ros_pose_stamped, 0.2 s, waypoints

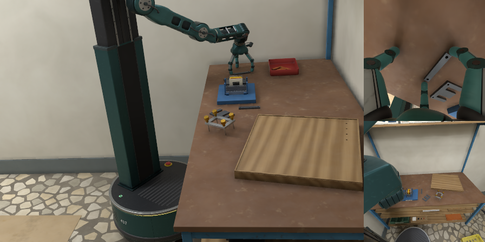R 220 558 19, 0 0 -100, 74 -67 0, 117, tips 0 -67 153, 58 33 152, -58 33 152. Base. Camera 1497 -1322 774, -62 66 -42, 76 65 -10
pose: {position: {x: 0.2204, y: 0.5582, z: 0.0188}, orientation: {x: 0.914, y: 0.405, z: -0.002, w: 0.001}}
gripper: {position: 0.1168}
thumb: {thumb_x: 0.0000, thumb_y: -0.0666, thumb_z: 0.1526}
index: {index_x: 0.0578, index_y: 0.0334, index_z: 0.1524}
middle: {middle_x: -0.0578, middle_y: 0.0334, middle_z: 0.1522}
base: {forward: 0.0000, left: 0.0000, turn_left: 0.000}

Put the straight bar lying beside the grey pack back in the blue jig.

pose: {position: {x: 0.2204, y: 0.5586, z: 0.0192}, orientation: {x: 0.914, y: 0.405, z: -0.001, w: 0.000}}
gripper: {position: 0.1117}
thumb: {thumb_x: 0.0000, thumb_y: -0.0606, thumb_z: 0.1526}
index: {index_x: 0.0548, index_y: 0.0314, index_z: 0.1523}
middle: {middle_x: -0.0549, middle_y: 0.0314, middle_z: 0.1522}
